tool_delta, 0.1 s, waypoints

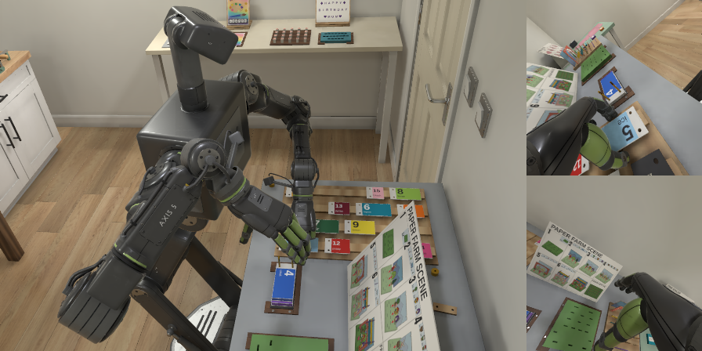R -28 649 601, 0 100 0, 96 0 -30, 96, tips 15 -12 123, 21 106 124, 4 106 125, -13 107 122, -28 104 102. L 27 1048 971, 1 100 -2, 13 1 99, 65, tips 15 -7 124, 24 -87 126, 6 -87 126, -10 -40 66, -21 -39 59. Base. Camera 1069, -5 63 78, 100 7 0

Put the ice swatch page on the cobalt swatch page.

R499501500500500500500 L500500500499501501491t500494501i500505500m500507500r500500500l500500500 B500500500
